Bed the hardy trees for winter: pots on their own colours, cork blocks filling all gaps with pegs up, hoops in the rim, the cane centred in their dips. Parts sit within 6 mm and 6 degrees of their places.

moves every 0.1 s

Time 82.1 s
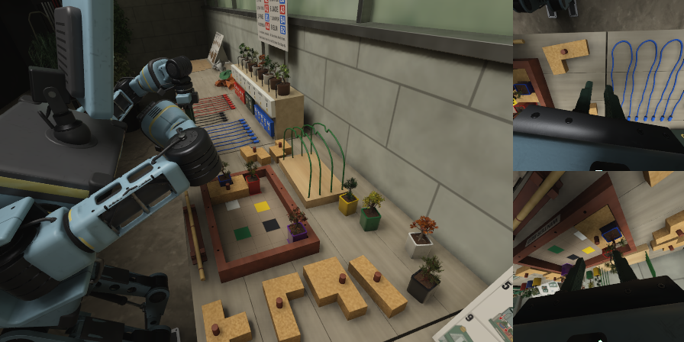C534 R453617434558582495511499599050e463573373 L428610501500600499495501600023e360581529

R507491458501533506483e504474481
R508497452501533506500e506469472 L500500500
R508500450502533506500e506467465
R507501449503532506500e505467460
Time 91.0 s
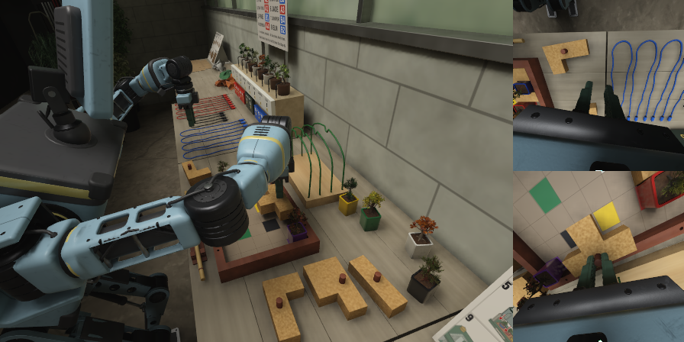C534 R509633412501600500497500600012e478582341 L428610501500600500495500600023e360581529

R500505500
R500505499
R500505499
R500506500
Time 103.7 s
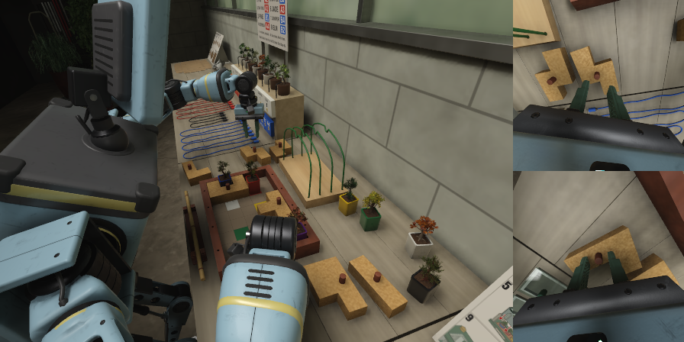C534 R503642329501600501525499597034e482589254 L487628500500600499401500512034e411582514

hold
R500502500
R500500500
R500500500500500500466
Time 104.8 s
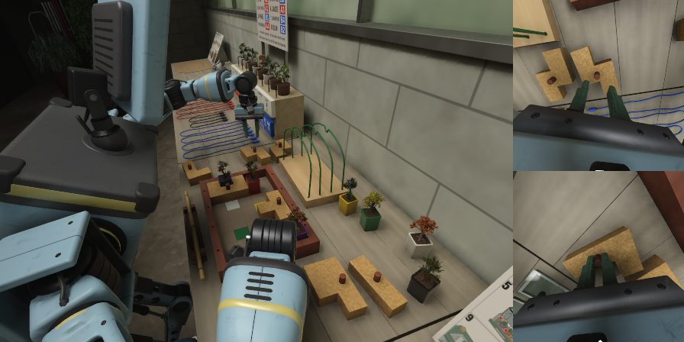C534 R503643329501600501525499597012e482589254 L487628500500600499401500512034e411582514

R500493500
R500486501
R498478507
R497471514500499500500
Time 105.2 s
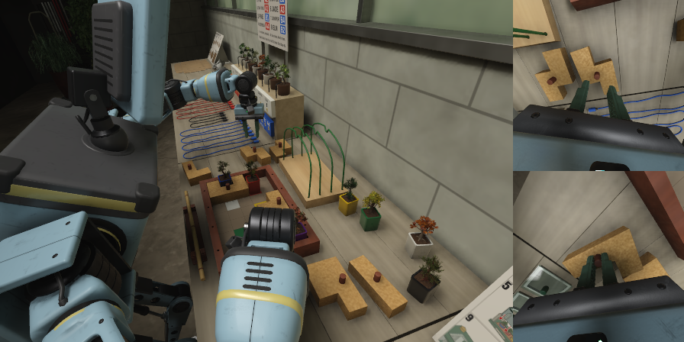C534 R503638330501600501525499597012e482588255 L487628500500600499401500512034e411582514

R495463522500498500500e515481519
R494458528500497500500
R494456530500497500500
R493457531500497501500
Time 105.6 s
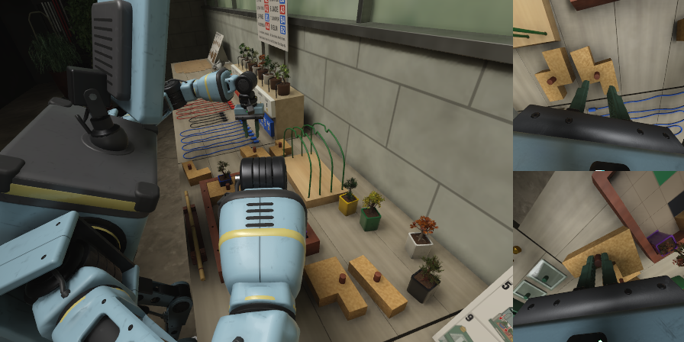C534 R500620341501600501521499598012e490579265 L487628500500600499401500512034e411582514

R492458534500496500500
R492462537500496500500e514472538
R490471543500496500500e513474543 L500500500
R489481548500495500500e513479549
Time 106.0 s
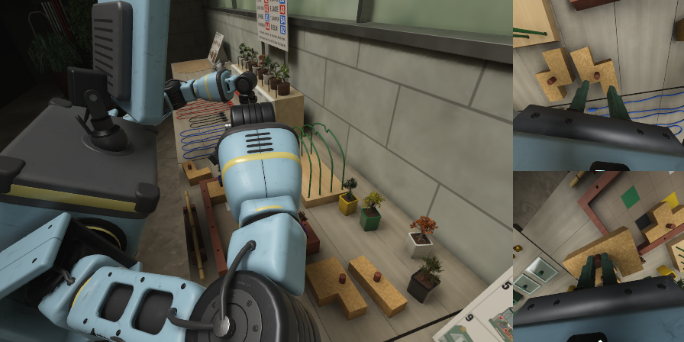C534 R497604357500600501515499599012e497568282 L487628500500600500401500512034e411582514

R488490551500495500500e512486550
R488496552501495500500e509489551
R488501552501495500500e506492551
R488503553501495500500e503494552
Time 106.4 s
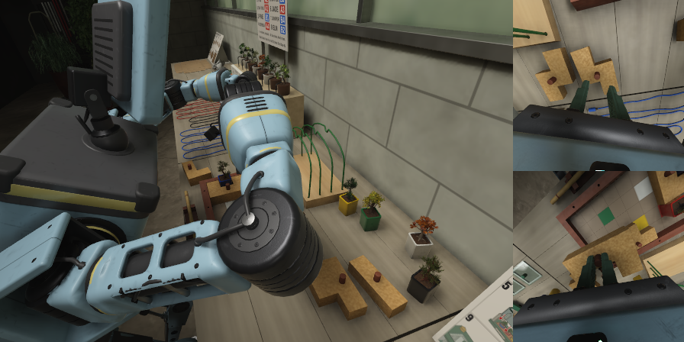C534 R492602383500600501507499600012e502562305 L487628500500600500401500512034e411582514

R487504553501495500500e500496553
R488505552501494499500e497498551
R489506549501495499500e494499548
R490507544500496500500e492500543
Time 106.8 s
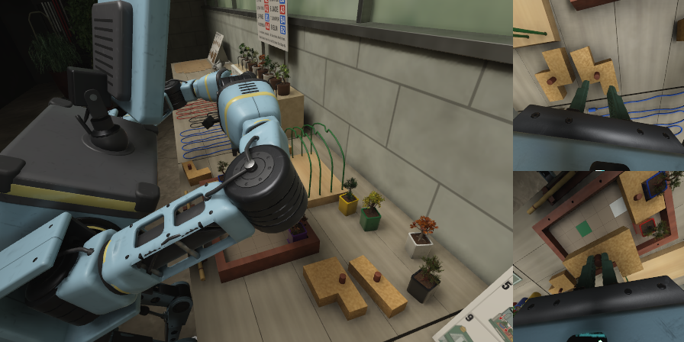C534 R487603403500600501500499600012e501561327 L487628500500600499401500512034e411582514

R493505532500497500500e493501531
R496503519501498500500
R498501508
hold
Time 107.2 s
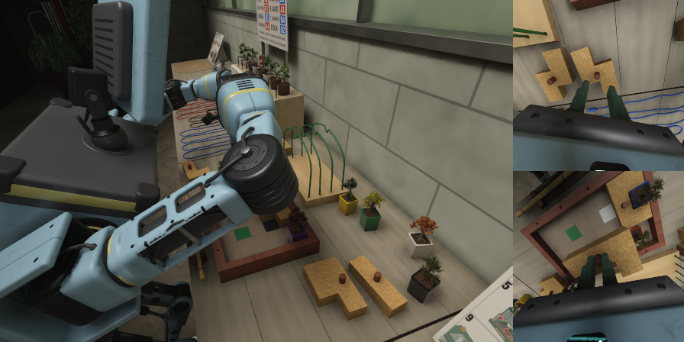C534 R485605412500600502497498600012e499562337 L487628500500600499401500512034e411582514

R500500500
hold
R500501500
R499505500500499500500
R499511501
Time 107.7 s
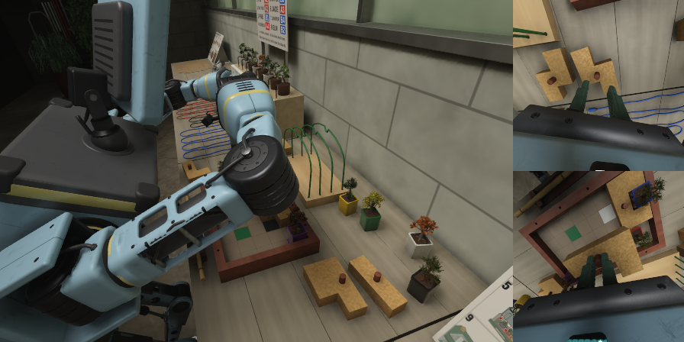C534 R485607413500600502496498600012e499562337 L487628500500600499401500512034e411582514

R499519501
R499525500
R500528500
R501528500
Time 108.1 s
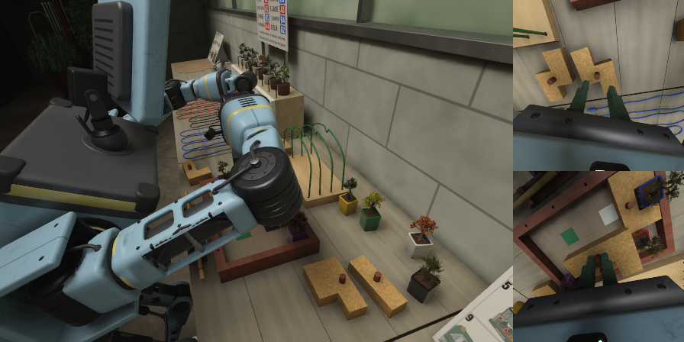C534 R485618413500600502496498600012e501567337 L487628500500600499401500512034e411582514

R500528500
R499527500
R499523502
R498517504
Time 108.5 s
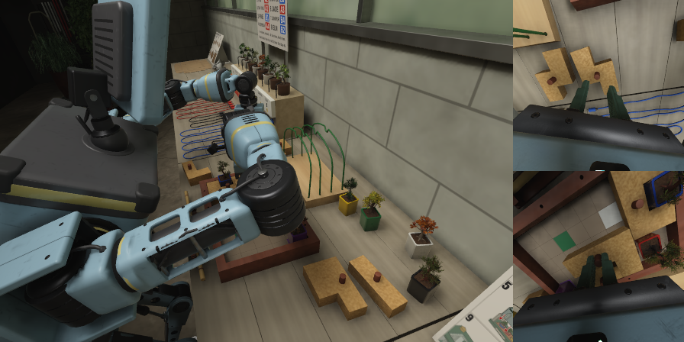C534 R485628413500600501496499600012e503573338 L487628500500600499401500512034e411582514

R498509506
R497502507
R498500505
hold
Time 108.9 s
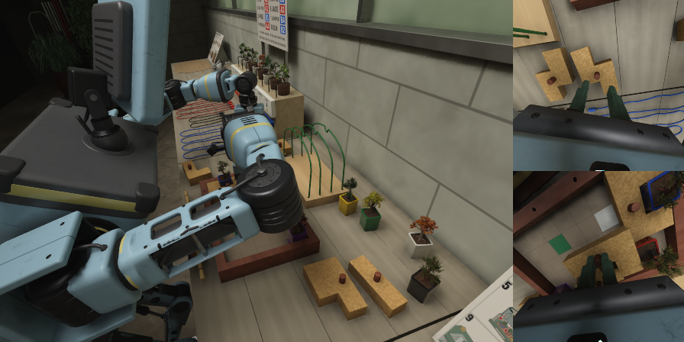C534 R484630416500600501496499600012e502575340 L487628500500600499401500512034e411582514

hold
hold
R500501500
R501503501
R501504501
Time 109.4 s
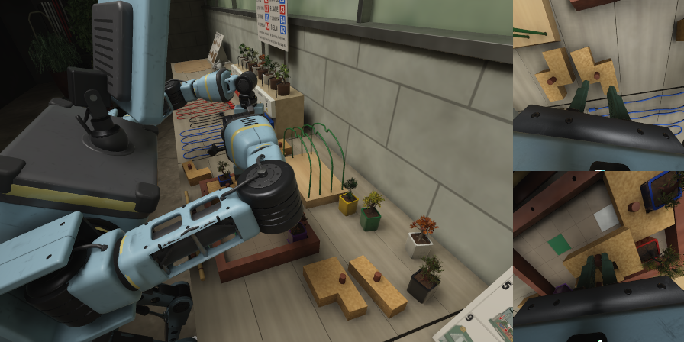C534 R484631416500600501496499600012e502575340 L487628500500600499401500512034e411582514

R500505500
R500505500e500500500
R500505500e500500500
R500505500e500500500
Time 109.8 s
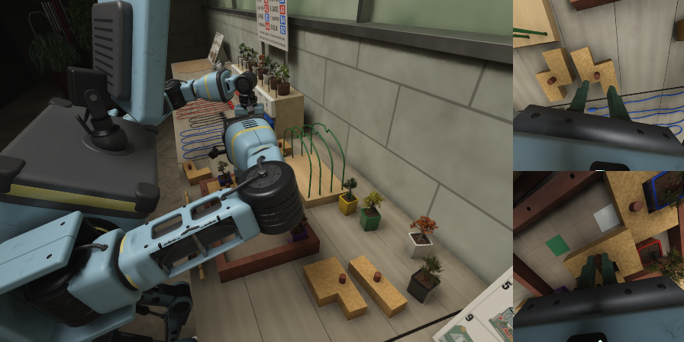C534 R484633416500600502496498600012e502576341 L487628500500600499401500512034e411582514

R500505500
R500504500
R500505500
R500505500
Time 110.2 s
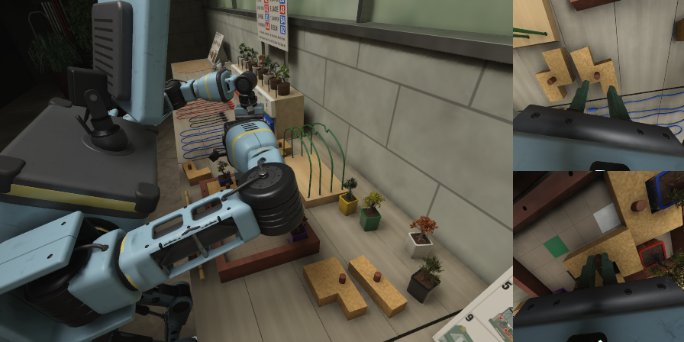C534 R484635416500600501496499600012e502576341 L487628500500600499401500512034e411582514

R500505500
R500505500
R500505500
R500505500
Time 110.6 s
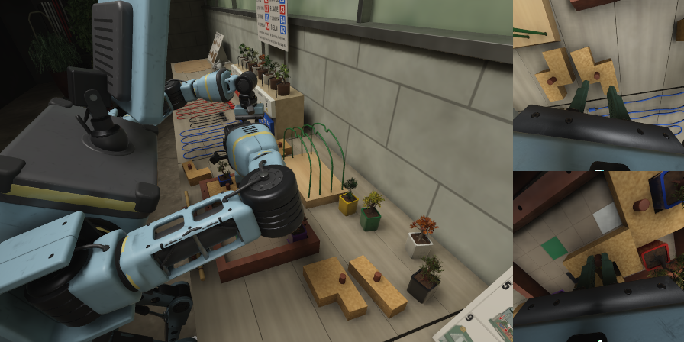C534 R484638416500600501496499600012e503578341 L487628500500600499401500512034e411582514

R500505500
R500505500
R500504500
R500503500
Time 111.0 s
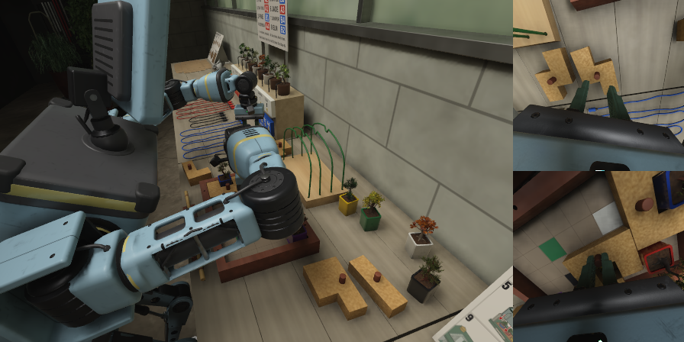C534 R484640416500600501496499600012e503579341 L487628500500600499401500512034e411582514

hold
R500500500500500500510
hold
hold
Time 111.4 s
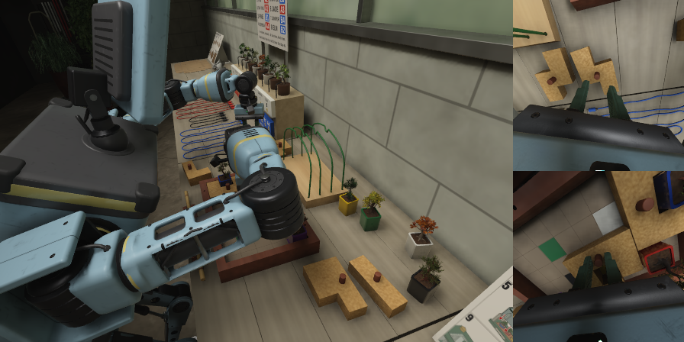C534 R484640416500600501496499600022e503579341 L487628500500600499401500512034e411582514

hold
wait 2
R500494500
R501486500
R507476499500499499500
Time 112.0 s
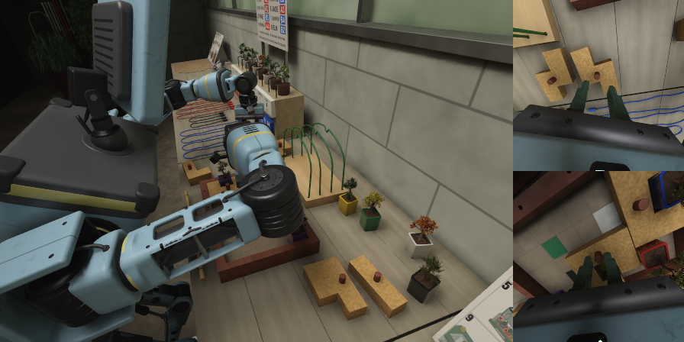C534 R485636416500600501496499600022e503578341 L487628500500600499401500512034e411582514

R515469498500497497540
R526466496500494494540
R537465495501493491539
R544468494502492489500
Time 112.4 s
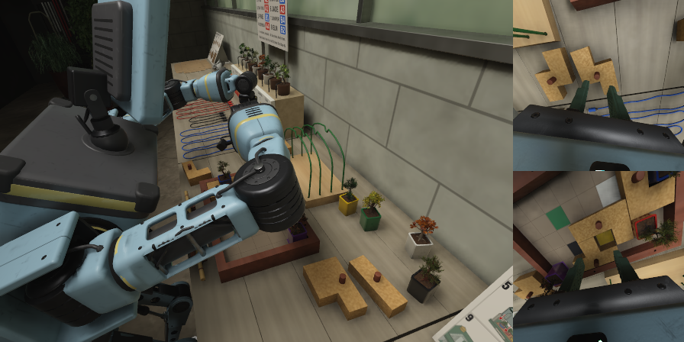C534 R497621414510599503487499599061e502570337 L487628500500600499401500512034e411582514

R547472493502490489500
R551481493502490488500e501490483
R554489494503490487500e502494482
R554498494504489488500
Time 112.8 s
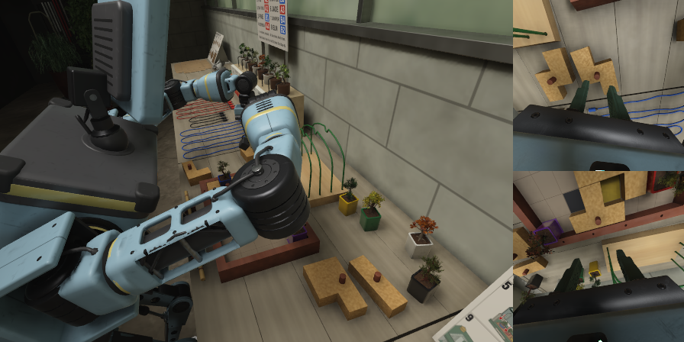C534 R520614410527596509471499596064e502566330 L487628500500600499401500512034e411582514

R554506493504489488500
R552515493505490488500
R549521494505490489500
R543524496505491490500
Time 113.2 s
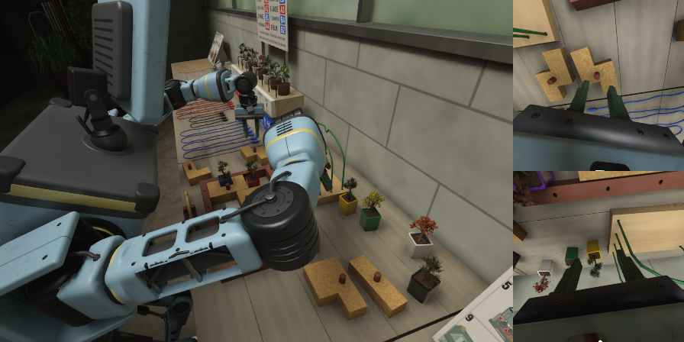C534 R542620407540589520457499590064e505572321 L487628500500600499401500512034e411582514

R536524497505492491500
R526519497504494494500
R516512498502497497500
R506506500501499498500 L500500500
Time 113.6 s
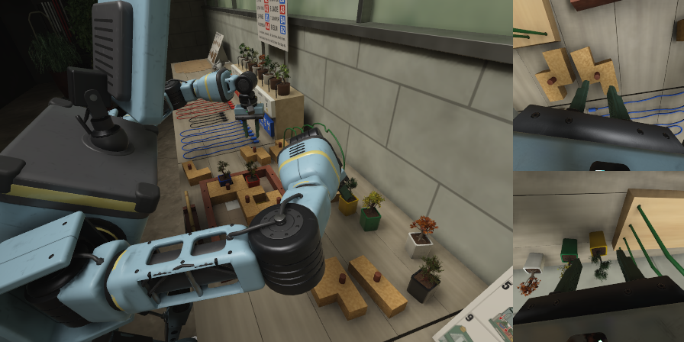C534 R552627406546585527450499587064e507579317 L487628500500600499401500512034e411582514

hold
R500500500
hold
R500501500
R502504502500503500500
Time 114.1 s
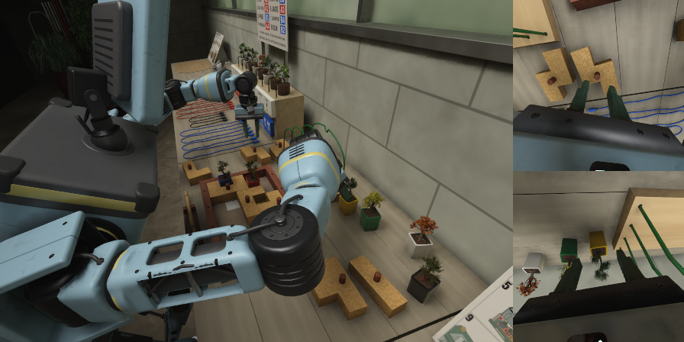C534 R552628406546584527451499587064e507579317 L487628500500600499401500512034e411582514

R504508504500506500500
R507513506500508500500
R509517507500509500500
R510517506500506500500
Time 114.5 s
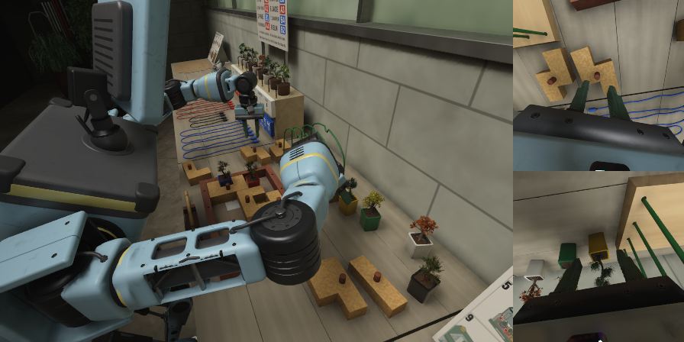C534 R555634408549585521461499592064e507582322 L487628500500600499401500512034e411582514

R509516505
R508515504
R508515503
R507512503
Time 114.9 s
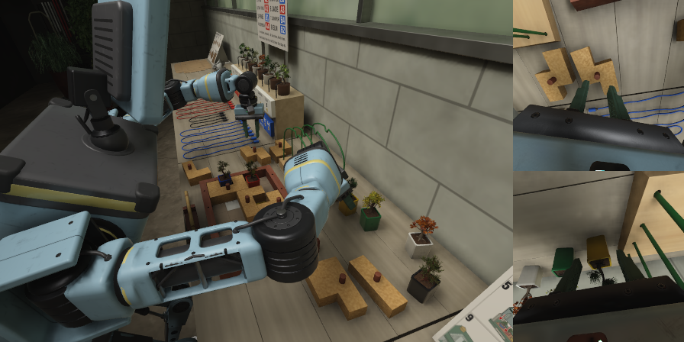C534 R559640410549585521462499592064e507586326 L487628500500600499401500512034e411582514

R505509503
R503505502
hold
hold
R500500500500500500460
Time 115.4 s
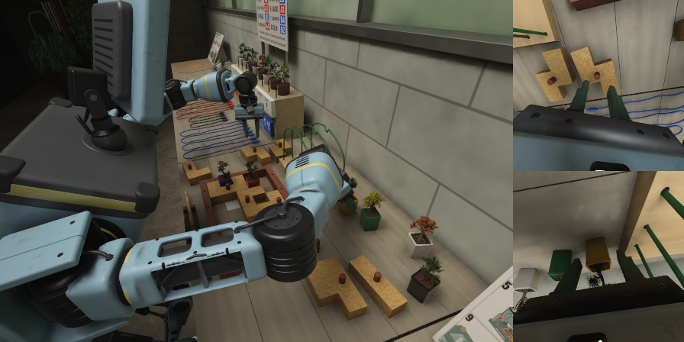C534 R560642410549585521462499592064e507587327 L487628500500600499401500512034e411582514

R500500500500500500460
R500500500500500500460
R500500500500500500460
R500500500500500500490
R500500500500500500490
R500500500500500500490
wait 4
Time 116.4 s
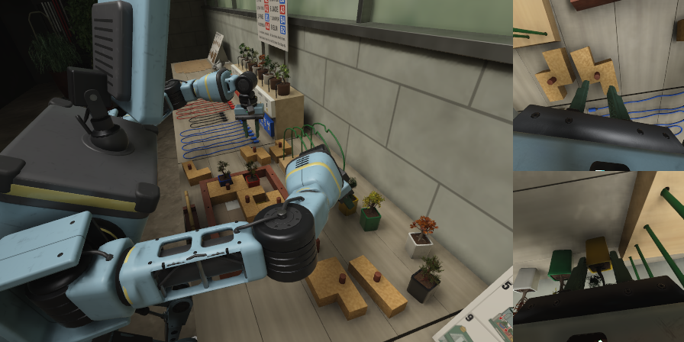C534 R560642410549584521462499592041e507587327 L487628500500600499401500512034e411582514

R500494500
R499486500
R496476500
R491470501
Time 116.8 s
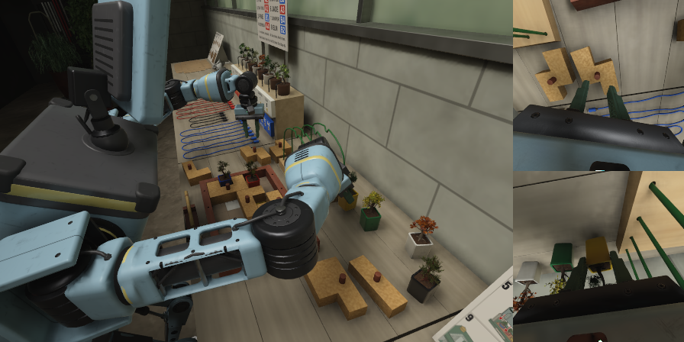C534 R559635410549585521462499592041e507585327 L487628500500600499401500512034e411582514

R485461501500501500500e497475498 Le500501500
R480455502
R478452502500501500500
R477452502
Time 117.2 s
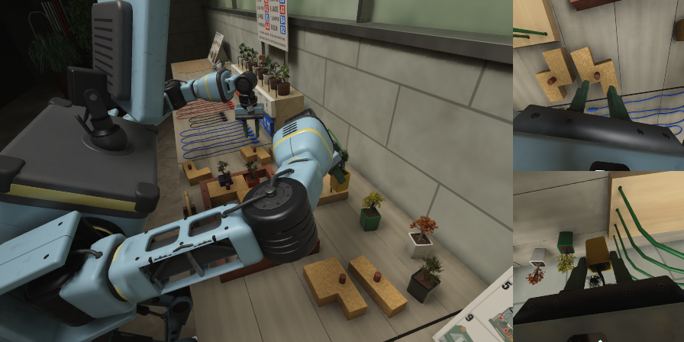C534 R550616411549585521463499593041e505574325 L487628500500600499401500512034e411583514

R476452503500501500500
R475454503
R468460504500502500500
R461469504
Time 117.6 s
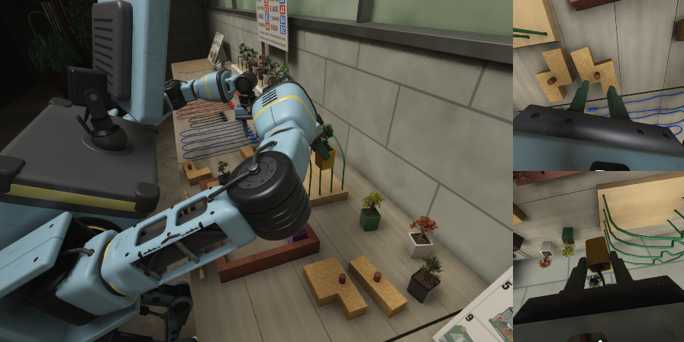C534 R540599413550585520465499593041e502563326 L487628500500600499401500512034e411583514

R454481504500502500500
R451493504500502500500
R450506505499502500500e493489508
R453518505499502500500
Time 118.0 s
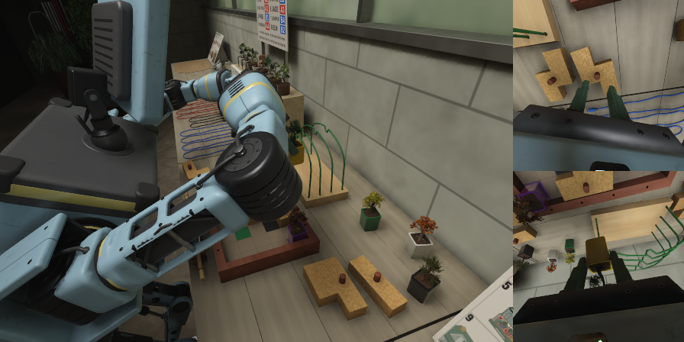C534 R516596415550584518467499595041e499557329 L487628500500600499401500512034e411583514

R459530504500502500500
R465538503
R469543502500501501500
R473544502
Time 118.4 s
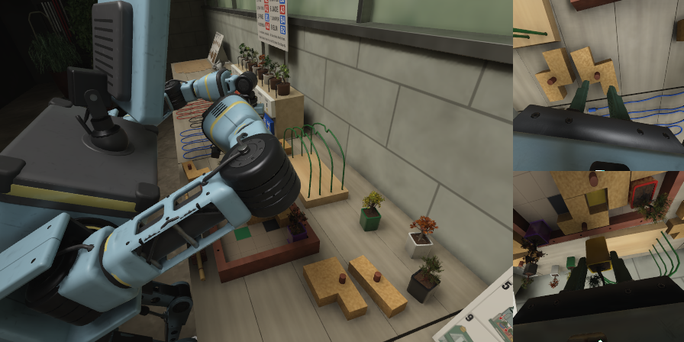C534 R501613417551585517470499595041e499560335 L487628500500600499401500512034e411583514

R475542502500501500500
R478537501
R484526501
R490516501
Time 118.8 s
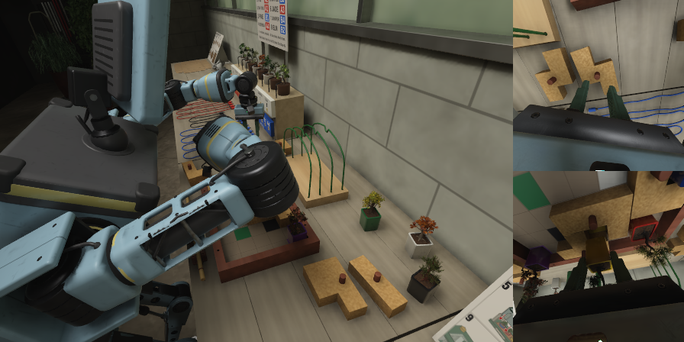C534 R494626418551584517470499596041e499567341 L487628500500600499401500512034e411583514

R495507500
R498502500
hold
hold
R499501500
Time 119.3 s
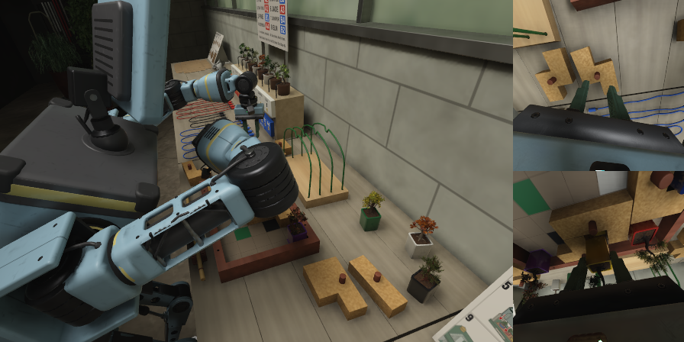C534 R493628418551585517470499596041e499567342 L487628500500600499401500512034e411583514

R499503501
R498504501
R498505501
R499505500
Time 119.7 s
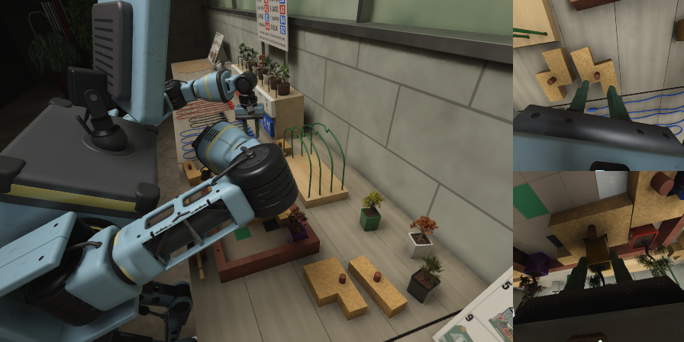C534 R492631419551585516470499595041e499568343 L487628500500600499401500512034e411583514

R500505500
R501505500
R500505500
R500505500
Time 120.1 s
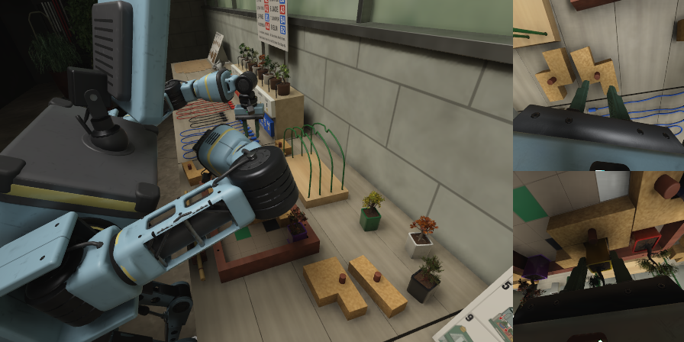C534 R492633419551585517470499595041e500570343 L487628500500600499401500512034e411583514

R500506499
R500506499
R500505500
R500505500
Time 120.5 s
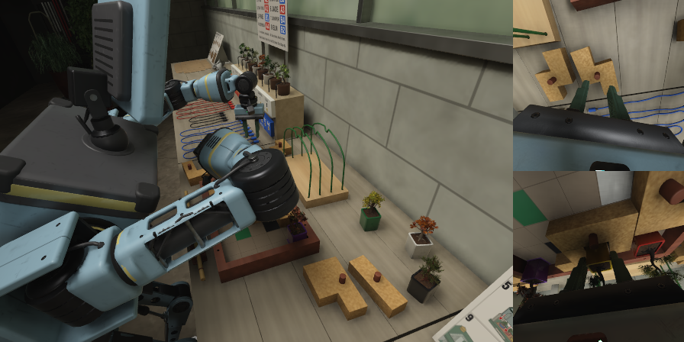C534 R492635418551585517470499595041e500571344 L487628500500600499401500512034e411583514

R500505500
R500505500
R500505500
R499505500e500501501
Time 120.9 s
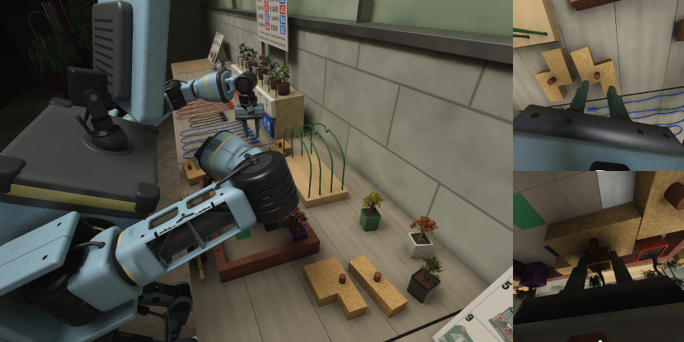C534 R492638418551585516470499596041e500573344 L487628500500600499401500512034e411583514

R499505500e500499500
R500504500
hold
R500500500500500500510
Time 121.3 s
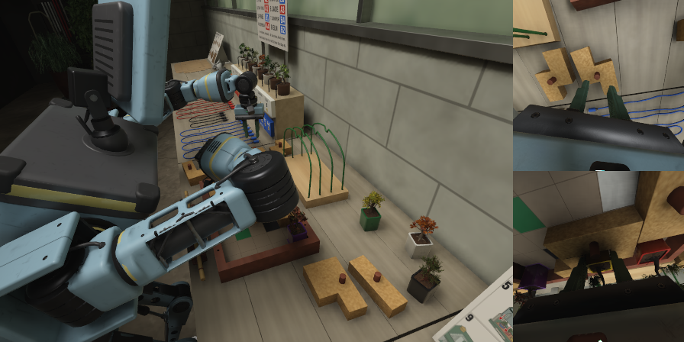C534 R492639418551585517470499595041e500573345 L487628500500600499401500512034e411583514

hold
hold
hold
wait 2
R497495499 L500505501
